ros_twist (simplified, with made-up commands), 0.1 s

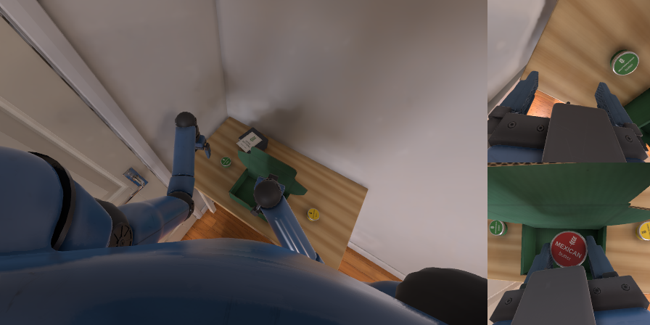R 396 -38 192, 51 -9 -85, -20 -98 -2, 55. L 527 318 109, 0 0 -100, 0 -100 0, 94. Base. Camera 95 12 875, 48 9 -87, 19 -98 0

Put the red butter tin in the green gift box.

right_twist: {linear: {x: 0.006, y: -0.023, z: -0.218}, angular: {x: -0.07, y: 0.06, z: -0.56}}
right_gripper: {position: 0.050}
left_twist: {linear: {x: 0.000, y: 0.000, z: 0.000}, angular: {x: 0.00, y: 0.00, z: 0.00}}
left_gripper: {position: 0.094}
cmd_vel: {linear: {x: 0.000, y: 0.000}, angular: {z: 0.00}}
